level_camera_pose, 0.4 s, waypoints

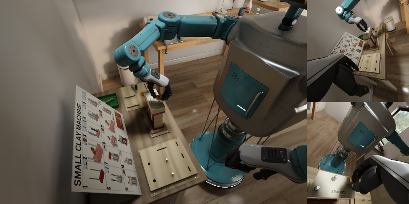R 11 444 456, -1 100 0, 99 1 -13, 20, tips 16 29 124, 24 64 125, 7 64 125. L 221 414 144, 0 100 0, 90 0 -44, 35, tips 15 -12 125, 15 -81 126, 7 -43 74. Base. Camera 667, -2 72 69, 100 3 0
R503611364499600500599501487020t500500500i500500500m500500500 L555604286500600500590500456035t500500500i500500500m500500500 B500500500

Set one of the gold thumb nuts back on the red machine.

R503614364499600500599501487005t501513497i499493498m500493497 L555604286500600500590500456036 B499500500
